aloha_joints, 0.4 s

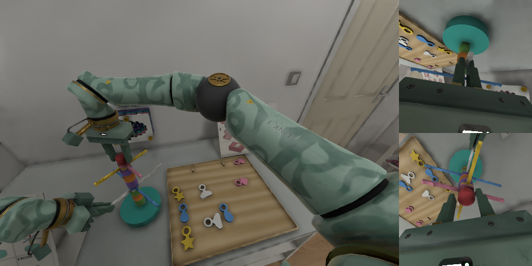R joints 111 -3 -102 57 -104 106 -122, 536 31 301, 0 0 -100, 56 83 0, 41. L joints 68 49 -79 109 -122 56 -19, 492 115 148, 29 -55 -78, 88 47 -1, 6. Torso joints 360. Base. Head -27 34. Camera 137 -41 615, 73 -38 -57, -46 -89 0
[1.186, 0.862, -1.370, 1.904, -2.130, 0.977, -0.337, 0.05, 1.931, -0.047, -1.787, 0.999, -1.816, 1.845, -2.126, 0.37, 0.360, 0.000, 0.000, 0.000, -0.478, 0.600]

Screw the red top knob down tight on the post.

[1.187, 0.862, -1.370, 1.904, -2.129, 0.977, -0.339, 0.00, 1.931, -0.048, -1.786, 0.999, -1.817, 1.847, -2.119, 0.22, 0.360, 0.000, 0.000, 0.000, -0.478, 0.601]
